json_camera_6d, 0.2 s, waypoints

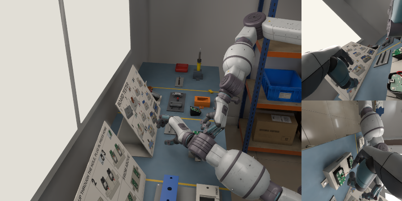R 232 142 1334, -70 58 41, 6 62 -79, 6, tips 24 39 134, 26 77 135, 9 54 93. L 64 147 1311, -51 37 78, 30 92 -24, 57, tips 21 -19 153, 30 -97 155, 5 -97 154. Base. Camera 1660, 0 -87 -49
{"right": {"position": [0.232, 0.142, 1.334], "rotation": [0.711, 0.528, 0.465, 0.056, 0.616, -0.786], "gripper": 0.006, "thumb": [0.024, 0.039, 0.134], "index": [0.026, 0.077, 0.135], "middle": [0.009, 0.054, 0.093]}, "left": {"position": [0.064, 0.147, 1.311], "rotation": [0.806, -0.103, 0.583, 0.295, 0.924, -0.245], "gripper": 0.057, "thumb": [0.021, -0.019, 0.153], "index": [0.030, -0.097, 0.155], "middle": [0.005, -0.097, 0.154]}, "base": [0.000, 0.000, 0.000]}

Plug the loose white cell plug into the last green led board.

{"right": {"position": [0.225, 0.150, 1.339], "rotation": [0.719, 0.460, 0.521, 0.157, 0.623, -0.766], "gripper": 0.006, "thumb": [0.024, 0.039, 0.134], "index": [0.026, 0.077, 0.135], "middle": [0.009, 0.055, 0.092]}, "left": {"position": [0.064, 0.147, 1.311], "rotation": [0.806, -0.103, 0.583, 0.295, 0.924, -0.245], "gripper": 0.057, "thumb": [0.021, -0.019, 0.153], "index": [0.030, -0.097, 0.155], "middle": [0.005, -0.097, 0.155]}, "base": [0.000, 0.000, 0.000]}
